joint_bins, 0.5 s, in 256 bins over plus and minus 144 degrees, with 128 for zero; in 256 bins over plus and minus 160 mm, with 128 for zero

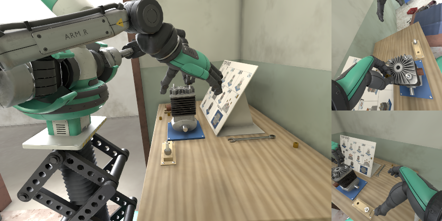R joints 87 92 -65 128 108 -53 39, 419 -206 251, -8 57 -82, 99 15 1, 96, tips 15 -17 120, 21 111 121, 4 111 122, -13 112 119, -28 109 99. L joints 116 62 -97 114 111 -61 -15, 449 128 212, 0 2 -100, -42 91 1, 4, tips 18 -38 124, 23 -56 124, 6 -57 125, -10 -41 58, -21 -41 52. Torso joints 249. Base. Camera 374 -680 347, -4 95 -30, 100 1 -9

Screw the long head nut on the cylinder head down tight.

128 128 128 128 128 128 128 255 128 128 128 128 128 128 128 128 128 128 128 128 128 128 128 121 112 134 105 145 99 75 0 127 129 129 128 128 128 128 128 128 128 127 127 128 128 127 127 128 128 128
